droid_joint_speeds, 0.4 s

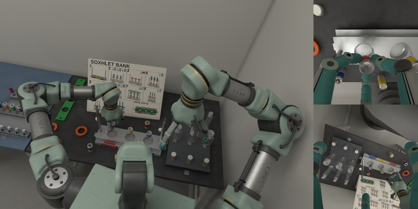R joints 117 18 -64 111 -107 142 141, 310 -52 430, 0 0 -100, 0 100 0, 142, tips 0 -82 147, 71 41 147, -71 41 147. L joints 91 53 -100 111 -123 98 -23, 462 277 107, 1 0 -100, 63 -77 1, 19, tips 0 19 147, 17 -7 146, -13 -6 144. Torso joints 342. Base. Camera -122 -49 1008, 66 14 -74, 31 -95 10

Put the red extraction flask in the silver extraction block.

[0.00, 0.00, 0.00, 0.00, 0.00, 0.00, 0.00, 0.00, 0.000, 0.000, 0.000, 0.000, 0.000, 0.000, 0.000, 0.000, 0.000, 0.06, 0.00, 0.01, 0.01, 0.03, 0.05, -0.02, 0.98, 0.000, -0.003, -0.001, 0.000, 0.000, 0.000, -0.003, 0.000, 0.001, 0.000, 0.000, 0.000, 0.000]
